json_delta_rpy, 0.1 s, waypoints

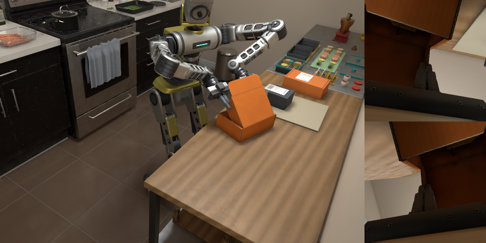R 458 -102 981, 92 -3 -38, 5 100 5, 2. L 457 106 981, 92 3 -38, -6 100 -5, 2. Base. Camera 1255 -1028 1684, -64 53 -56, 60 80 7

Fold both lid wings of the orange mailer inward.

{"right": {"position": {"x": -0.3, "y": -1.3, "z": 0.0}, "rotation": {"roll": 0.0, "pitch": 0.7, "yaw": 0.0}, "grip": 0.00}, "left": {"position": {"x": 0.1, "y": -1.7, "z": -0.2}, "rotation": {"roll": 0.0, "pitch": 0.3, "yaw": -0.3}, "grip": 0.00}, "base": {"forward": 0.0, "left": -0.1, "turn_left": 0.0}}
